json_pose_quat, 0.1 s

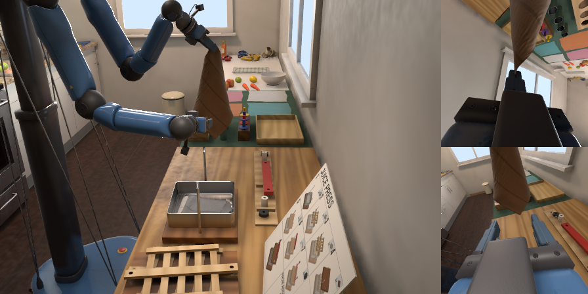R 532 -120 228, 17 95 -26, 98 -17 0, 70. L 577 107 456, 62 42 -67, -57 82 -1, 2. Base. Camera 652 -1465 709, -3 92 -40, 100 2 -3
{"right": {"position": [0.532, -0.120, 0.228], "rotation": [0.390, -0.607, -0.511, -0.468], "gripper": 0.070}, "left": {"position": [0.577, 0.107, 0.456], "rotation": [0.391, -0.274, 0.871, 0.119], "gripper": 0.002}, "base": [0.000, 0.000, 0.000]}

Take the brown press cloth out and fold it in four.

{"left": {"rotation": [0.391, -0.273, 0.871, 0.119], "gripper": 0.000}}
